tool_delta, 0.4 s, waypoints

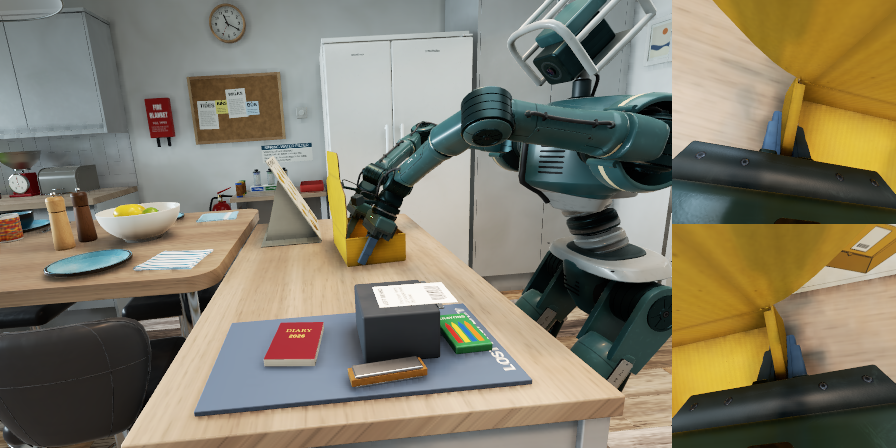R 10 309 1147, -49 87 -7, -15 -1 99, 10. L 48 310 921, -47 88 -7, -15 0 99, 9. Base. Camera 328, -1 23 97, 100 6 0

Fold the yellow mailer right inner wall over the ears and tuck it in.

R497471488500501500490 L504472490500504501491 B500500500
